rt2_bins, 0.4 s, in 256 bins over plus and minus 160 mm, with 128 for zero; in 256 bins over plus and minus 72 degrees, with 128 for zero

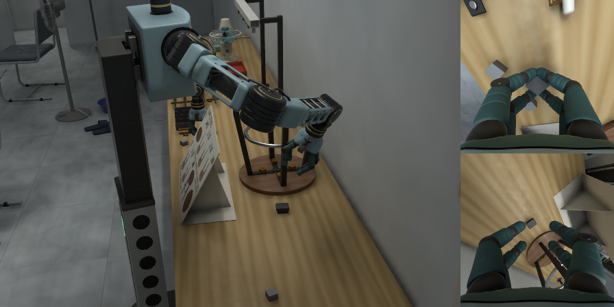R 372 -255 245, -30 31 -90, -64 63 43, 36, tips 19 -25 131, 19 26 132, -19 27 132, -19 -26 132. L 246 481 50, 0 0 -100, 91 -42 0, 0, tips 19 6 129, 19 -7 130, -19 -7 130, -19 9 130. Base. Camera -217 -1565 1025, 25 85 -46, 95 -31 -5

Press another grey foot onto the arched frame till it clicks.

0 89 68 84 117 123 125 223 128 132 127 128 121 127 128 121 127 128 135 127 128 128 128 128 128 128 255 128 128 128 128 128 128 128 128 128 128 128 128 128 128 128
